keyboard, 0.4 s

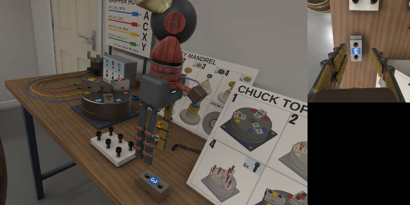R 33 289 396, -1 100 1, 64 0 77, 54. Camera 408, 5 41 91, 99 -11 0

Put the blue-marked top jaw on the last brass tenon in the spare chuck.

> d8 f24 s12 e2
